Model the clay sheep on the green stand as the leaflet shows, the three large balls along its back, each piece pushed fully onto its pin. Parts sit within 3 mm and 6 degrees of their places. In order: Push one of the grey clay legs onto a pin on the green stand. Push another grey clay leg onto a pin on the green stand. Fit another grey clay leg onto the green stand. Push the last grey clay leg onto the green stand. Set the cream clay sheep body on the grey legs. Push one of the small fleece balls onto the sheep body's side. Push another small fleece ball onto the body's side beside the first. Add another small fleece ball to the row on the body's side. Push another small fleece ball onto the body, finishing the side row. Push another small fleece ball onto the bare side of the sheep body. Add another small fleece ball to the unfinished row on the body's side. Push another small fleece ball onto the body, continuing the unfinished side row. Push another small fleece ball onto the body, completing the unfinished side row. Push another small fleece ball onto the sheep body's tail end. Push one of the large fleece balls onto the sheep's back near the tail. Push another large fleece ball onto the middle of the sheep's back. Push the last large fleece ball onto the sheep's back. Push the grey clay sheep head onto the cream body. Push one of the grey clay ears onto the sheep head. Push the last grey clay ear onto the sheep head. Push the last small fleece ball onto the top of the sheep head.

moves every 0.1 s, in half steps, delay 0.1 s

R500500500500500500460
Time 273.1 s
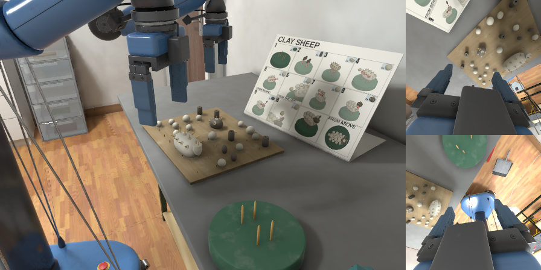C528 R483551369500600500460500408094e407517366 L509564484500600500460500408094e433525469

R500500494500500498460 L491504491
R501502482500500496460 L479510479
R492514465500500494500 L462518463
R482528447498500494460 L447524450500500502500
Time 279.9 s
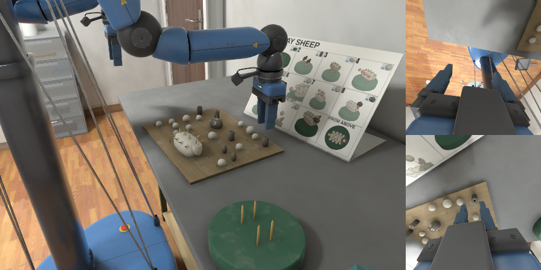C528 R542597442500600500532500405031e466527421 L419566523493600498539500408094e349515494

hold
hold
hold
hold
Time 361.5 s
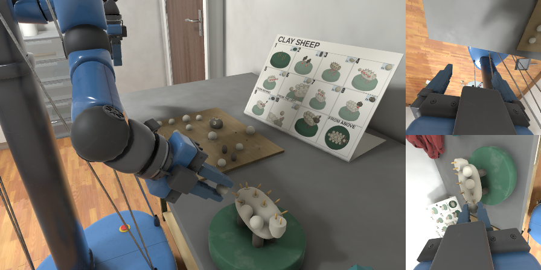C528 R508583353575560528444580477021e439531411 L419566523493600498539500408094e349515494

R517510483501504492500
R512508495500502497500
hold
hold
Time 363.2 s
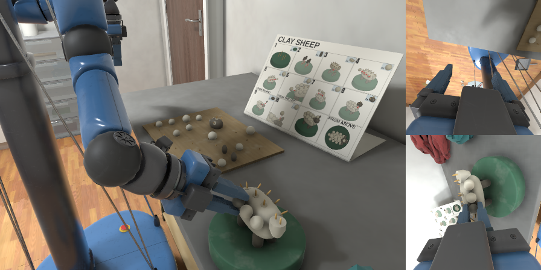C528 R514588353578557527447582478021e441531408 L418566523494600498539500408094e349515494

R503502500500500500510
R503502500500500500507
hold
hold
hold
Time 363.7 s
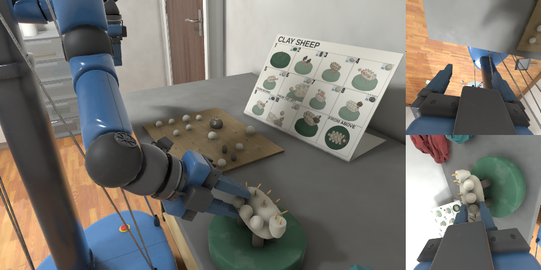C528 R515588353578557527447582478027e441531408 L419567523493600498539500408094e349515494

hold
hold
hold
hold
hold
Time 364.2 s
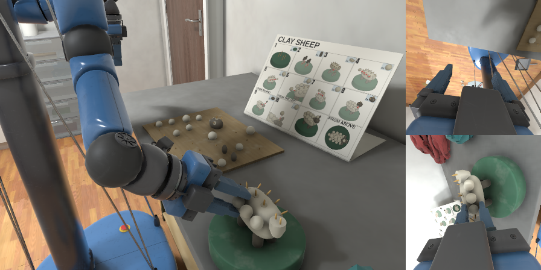C528 R515588353578557527447582478028e441531408 L419566523493600498539500408094e349515494

R486490501501498502504
R472482507501498504500
R477490535501494514500
R491500567502490524500
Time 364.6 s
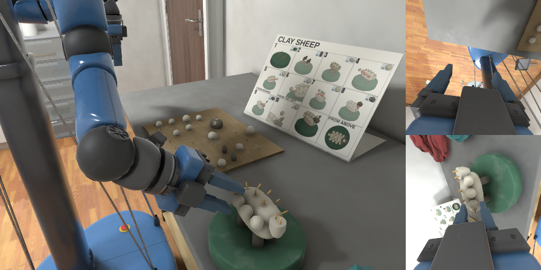C528 R511586356574561529444579478032e439531411 L419566523493600498539500408094e349515494

R507508590503486529500
R522512599503486529500
R529518601501486530500
R529522598503486532500
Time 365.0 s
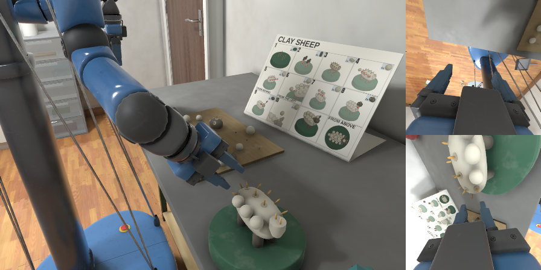C528 R514588377555575536430565472032e435531419 L419567523493600498539500408094e349515494

R526520598503488532500
R522518599502488527500
R514514602500490526500
R507512606499492524500
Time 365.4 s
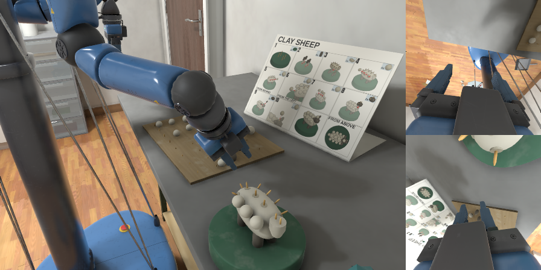C528 R519593399533585541419548466032e433531418 L419566523493600498539500408094e349515494

R498510605498492523500
R490508604498492520500
R480506605498494517500
R473504603498496517500
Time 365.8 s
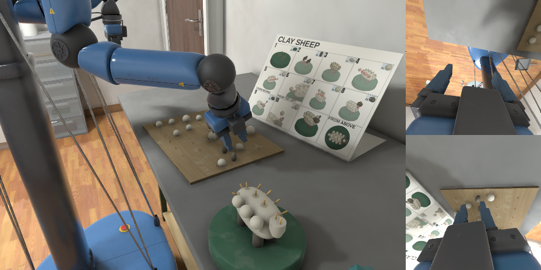C528 R517595422518590539415534460032e429531416 L419567523493600498539500408094e349515494

R469502601497496515500
R466502600497496513500
R463504600499498514500
R463504600499498514500
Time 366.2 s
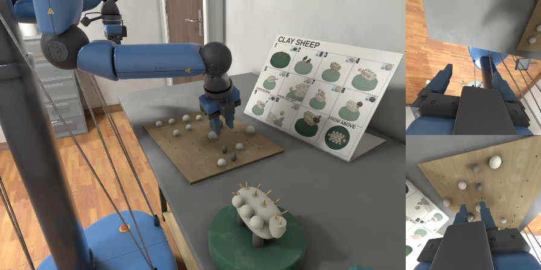C528 R509595444507593537412523458032e427530413 L419566523493600498539500408094e349515494

R463502600499496514500
R461502600499496514500
R463502600499496514500
R465502599497496513500
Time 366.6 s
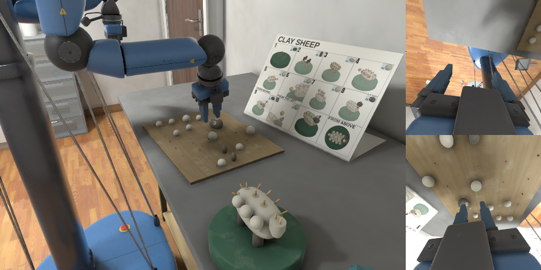C528 R501596466496594534412513455032e432531411 L419566523493600498539500408094e349515494

R465504596496498514500
R469508591499498514500
R474512578499498511500
R480516563499498508500
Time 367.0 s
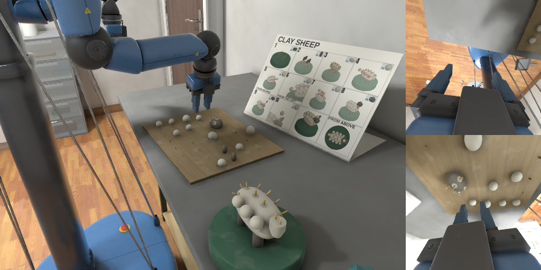C528 R494598485487594531412503453032e441531416 L419566523493600498539500408094e349515494

R487520541501498507500
R493522524
hold
R500502503
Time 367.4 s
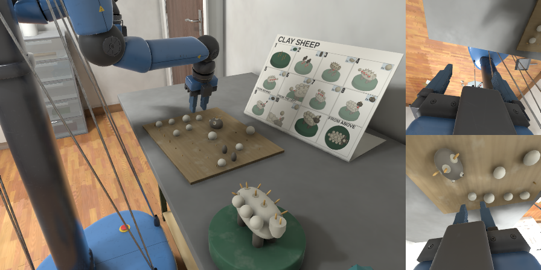C528 R492602491484594530412501452032e444531420 L419566523493600498539500408094e349515494

hold
hold
R500514500498500501500
R500526500
R500528500
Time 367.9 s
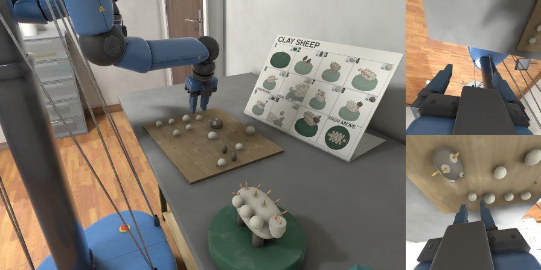C528 R492604491484594530412500452032e445531421 L419566523493600498539500408094e349515494

R499526498
R499518498
R500512500
hold
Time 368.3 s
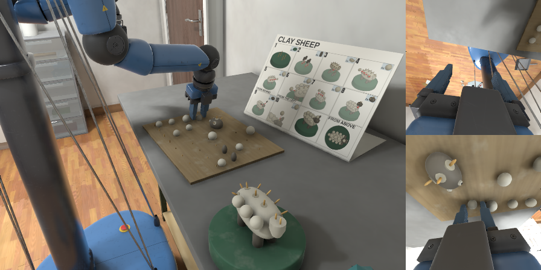C528 R492609491483594530412500452032e446531421 L419566523493600498539500408094e349515494

hold
hold
R500500500500500500469
hold
hold
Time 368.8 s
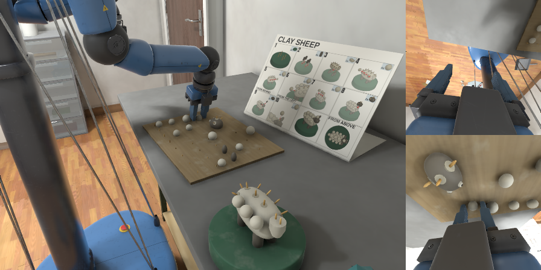C528 R492610491484594530412500452032e446531421 L419566523493600498539500408094e349515494

hold
hold
hold
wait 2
R500482497
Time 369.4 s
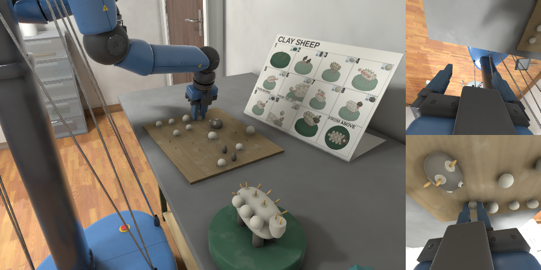C528 R492610491484594530412500452020e446531421 L419566523493600498539500408094e349515494

R501464492
R509458470502500496500
R515462443502500493500
R523472421502500490500
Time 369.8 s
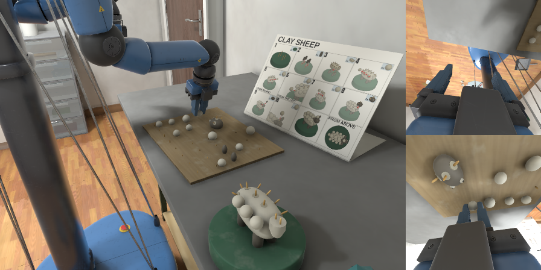C528 R493602487486594531412502452020e441531416 L419567523493600498539500408094e349515494

R529482406503500487500
R532490404503500485500
R534492402503500485500
R536494403501498486500
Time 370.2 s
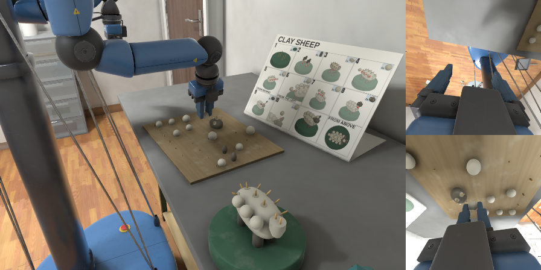C528 R500598467495594534413512453020e431531411 L419566523493600498539500408094e349515493

R536496403501498486500
R536496403503500485500
R535496401503500485500
R535496401501500486500
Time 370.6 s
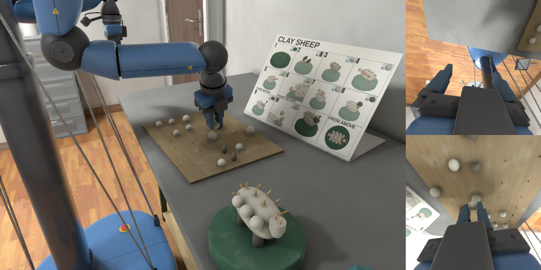C528 R508597445505593537415523453020e427530413 L419567523493600498539500408094e349515494

R536496403501500486500
R535494401503500485500
R531494399503500485500
R523494398502502483500
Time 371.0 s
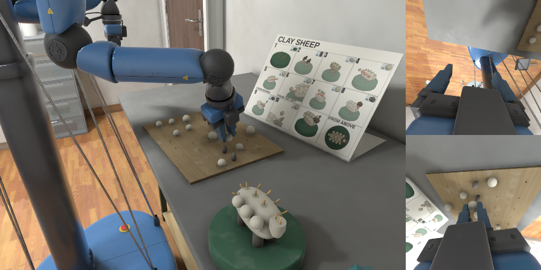C528 R515596424515591540418534453020e430531416 L419566523494600498539500408094e349515494

R517492398500502482500
R507488398501502479500
R499486398501504476500
R489486398498506473500
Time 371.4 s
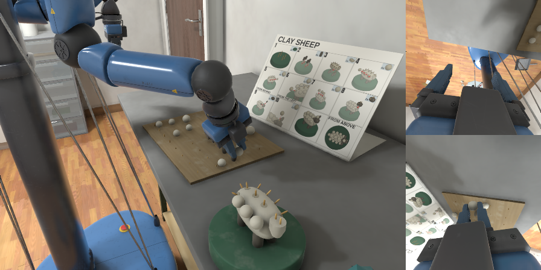C528 R518593402529586541424547456020e433531418 L419566523493600498539500408094e349515494

R481482399497508471500
R472480406497508468500
R466478411496510467500
R464478418495510468500
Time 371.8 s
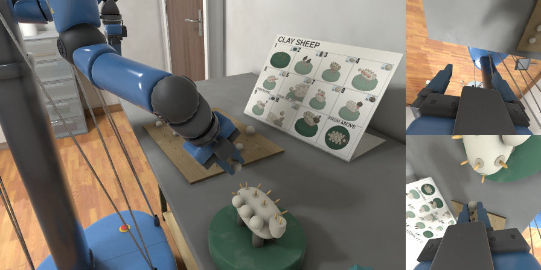C528 R513589380550578538434563459020e434531420 L419566523493600498539500408094e349515494

R465480426494510471500
R473486436495508475500
R484492446498506478500
R498500463497506484500
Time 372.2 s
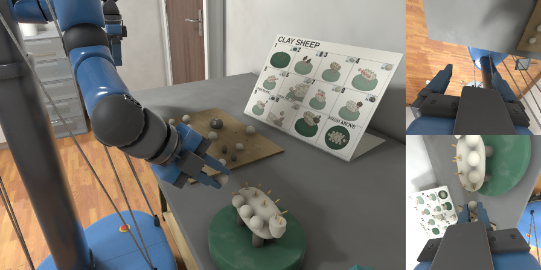C528 R506585365568566532446574461020e437531418 L419566523494600498539500408094e349515494

R508506478498504491500
R510504490
hold
hold
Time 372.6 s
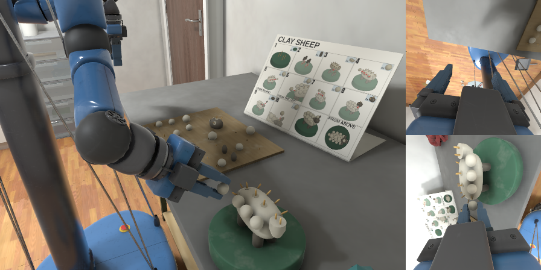C528 R507586361572562530449577461020e438531416 L419566523493600498539500408094e349515494

R498500501
hold
R503504500
R510508502500500497500
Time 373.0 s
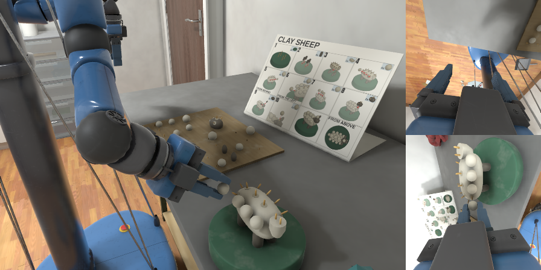C528 R507586361572562530449577461020e438531416 L419566523493600498539500408094e349515494

R513508503
R513506500
R513506500
R512508498
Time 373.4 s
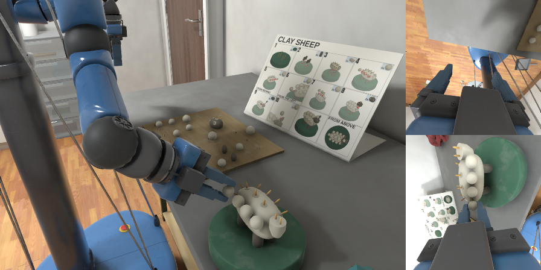C528 R510588361573561530451578461020e438531415 L419566523493600498539500408094e349515494

R510508500
R508506501
hold
hold
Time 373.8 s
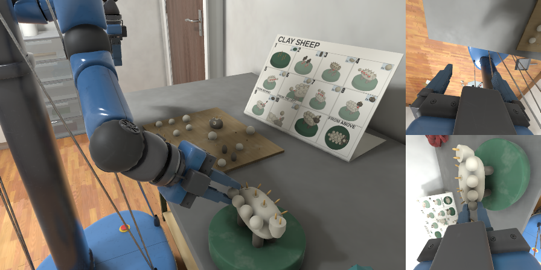C528 R512589361573561530451578461020e438531414 L418566523494600498539500408094e349515494

R500502500500500500510
R500502500500500500507
hold
hold
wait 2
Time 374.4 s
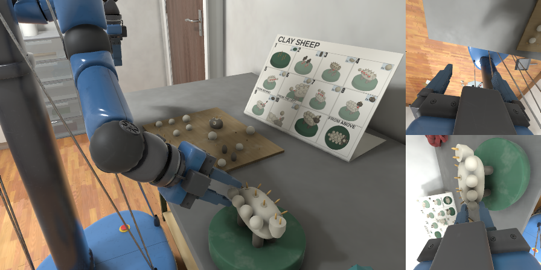C528 R512589361573561530450578461027e438531414 L419566523493600498539500408094e349515494

R500498500
hold
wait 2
R487490503500500503504
R475484510498498504500
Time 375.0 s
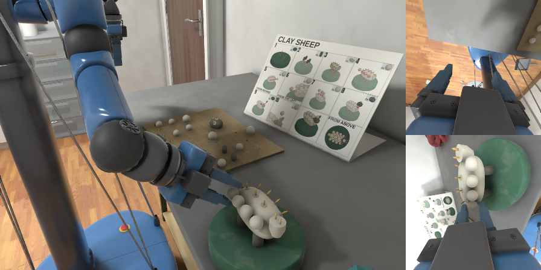C528 R511588361573562530450577461027e438531415 L419566523493600498539500408094e349515494

R486490530495494512500
R505502550491488520500
R524512561489484525500
R535518567489484527500
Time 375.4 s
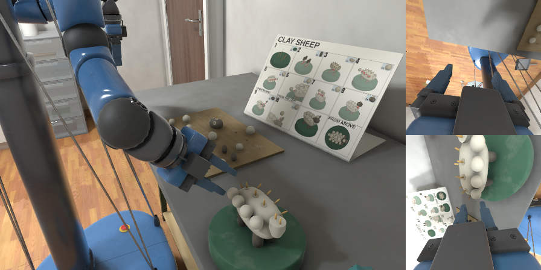C528 R511588371561573531443567453031e435531420 L418566523494600498539500408094e349515494

R540520568487484529500
R537522570486482527500
R532520577488482526500
R526518585485484526500
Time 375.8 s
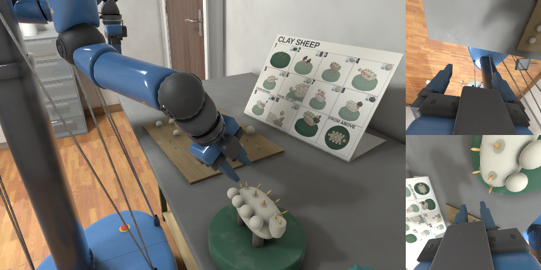C528 R519593387540587529438549439031e433531418 L419566523493600498539500408094e349515494

R514516592482484522500
R502514597482486520500
R490512599484486516500
R478510596485486513500
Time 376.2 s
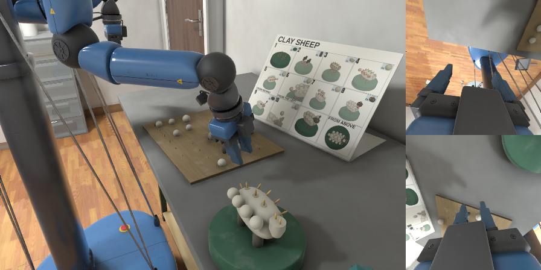C528 R520596408523595520439530426031e430531416 L419567523493600498539500408094e349515494

R463506593485488510500
R450504588487488506500
R440502581487488503500
R432502574488488502500
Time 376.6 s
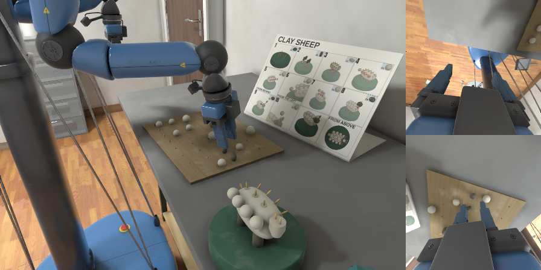C528 R510597427516598509445517418031e422530412 L419566523493600498539500408094e349515494

R428502573490488500500
R428500573490488500500
R428500573490486500500
R429502571490486500500
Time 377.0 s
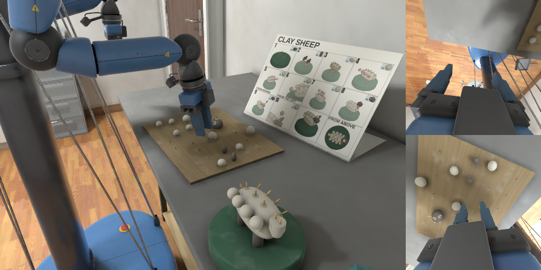C528 R495597443516599501453509412031e417528401 L418566523493600498539500408094e349515494

R432504569490488503500
R436506563490490503500
R445510553493490501500
R456516544494492502500
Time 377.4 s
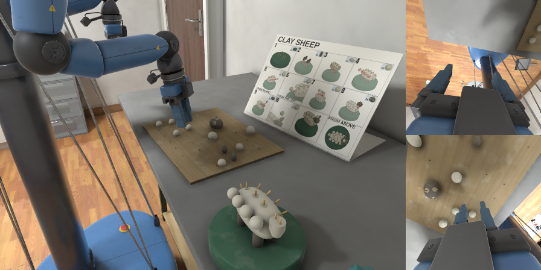C528 R481599457517598495461502408031e425528396 L419566523493600498539500408094e349515494

R472522529497496503500
R484524516498498501500
R492514506
hold
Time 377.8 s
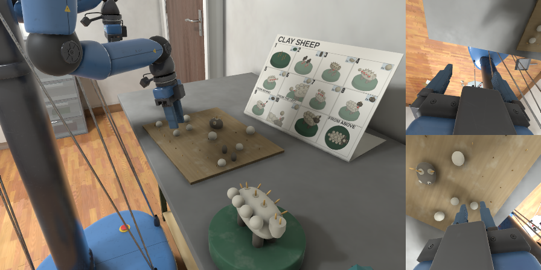C528 R477603462517598493463500407031e429529397 L419566523493600498539500408094e349515494

hold
hold
R500514500
R499526498501498502500
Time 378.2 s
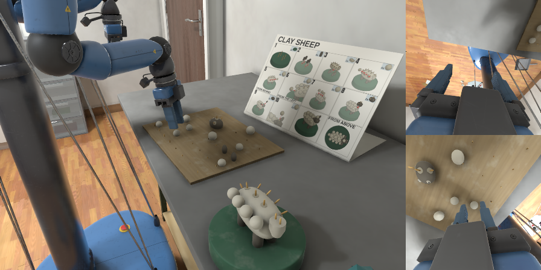C528 R477604461516598493463500407031e429529397 L419566523493600498539500408094e349515494

R499528498
R499526498
R500520500
R501512502
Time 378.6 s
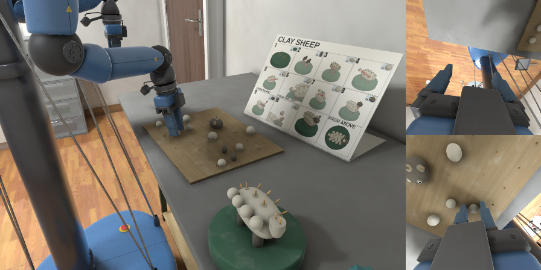C528 R476610461516599494464500407031e429529398 L419566523493600498539500408094e349515494

hold
R500500500
hold
hold
R500500500500500500469
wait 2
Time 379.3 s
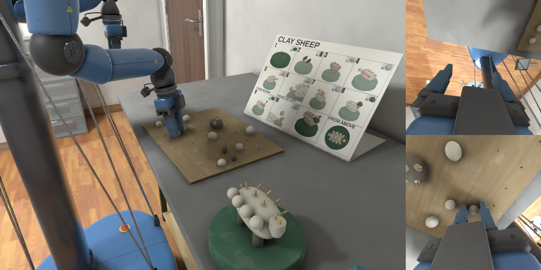C528 R477610461516599494464500407031e429529398 L419566523493600498539500408094e349515494

hold
hold
hold
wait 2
R502480499
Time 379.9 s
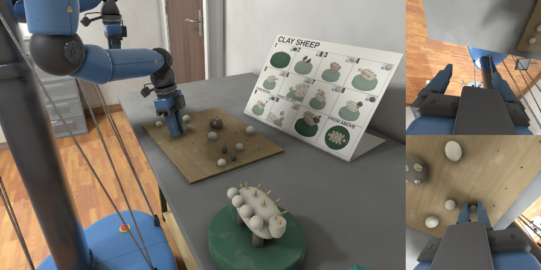C528 R477610461516599494464500407021e429529398 L419566523493600498539500408094e349515494

R505462493498500501500
R516458472492502506500
R529460447488502510500
R541468427483502514500
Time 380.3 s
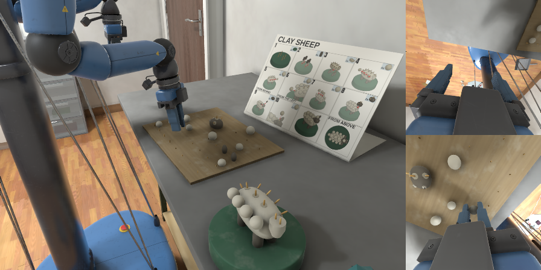C528 R480602455511599489463494407021e427529398 L419566523493600498539500408094e349515494

R549478415478504518500
R553482410476504518500
R553484410477502516500
R553484410477502516500
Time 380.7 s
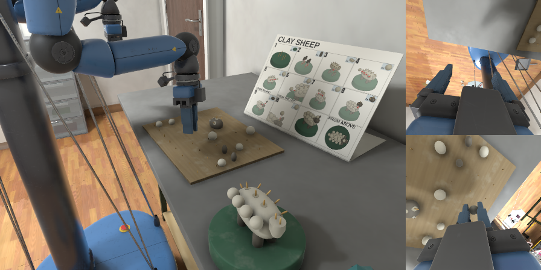C528 R491597436498597475463476410021e427530406 L419566523494600498539500408094e349515494

R553482407477502519500
R553482407477502519500
R554482409476502518500
R554480409476502518500
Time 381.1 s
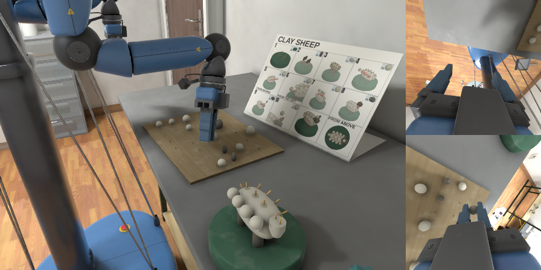C528 R503594416484590459467456416021e437531414 L419566523494600498539500408094e349515494

R554480409477502519500
R554480411477502519500
R554480411476502518500
R554478409477502519500
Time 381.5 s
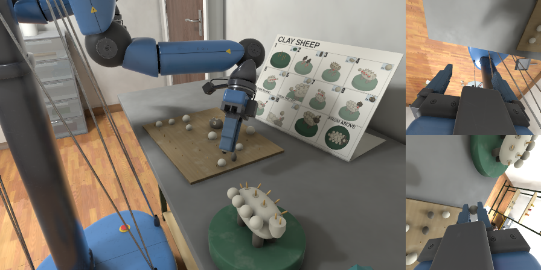C528 R514589396471579446473439426021e454530416 L419566523494600498539500408094e349515494

R554478411478502518500
R551480414478500518500
R546482418480500517500
R537488428483500514500
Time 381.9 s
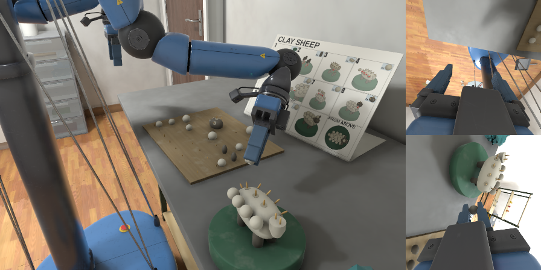C528 R525585377460565435481425437021e472525414 L419566523494600498539500408094e349515493

R527494439488500510500
R512502454491500505500
R499506467494500502500
R496504483
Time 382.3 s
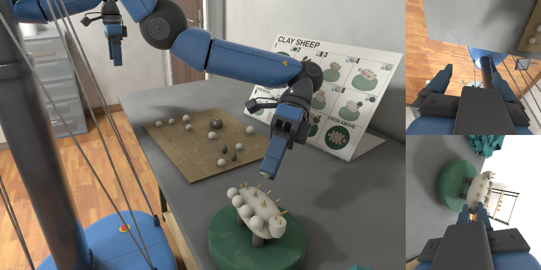C528 R528586367456557431485419443021e480521412 L419566523493600498539500408094e349515494

hold
hold
hold
R496504498
R493506495
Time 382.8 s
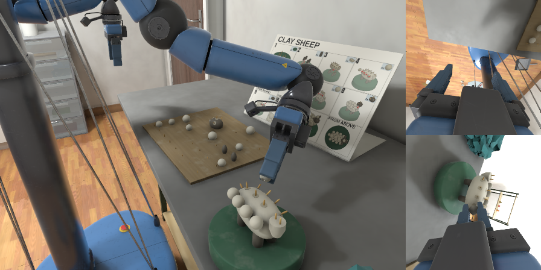C528 R528586366456557431485419443021e480521411 L419566523493600498539500408094e349515494

R491508492
R490508490
R491508489
R494506492
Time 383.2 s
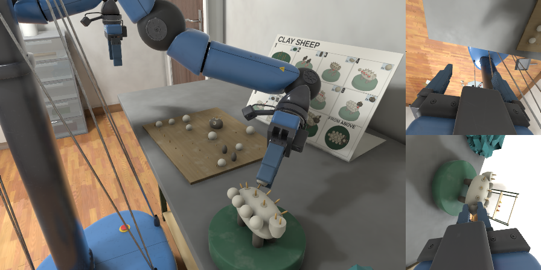C528 R526588364456557431485419443021e479522411 L419566523493600498539500408094e349515494

R495506494
R495504494
R496504495
hold
